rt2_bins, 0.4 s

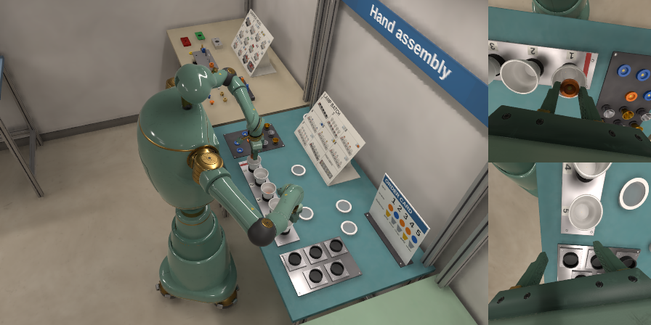R 330 -358 154, -1 0 -100, 96 30 -1, 85. L 358 105 119, 0 0 -100, 11 99 0, 34. Base. Camera -169 -1174 1547, 24 64 -73, 94 -33 2

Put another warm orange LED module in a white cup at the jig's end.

0 128 128 128 128 128 128 58 128 127 117 128 128 128 190 128 128 128
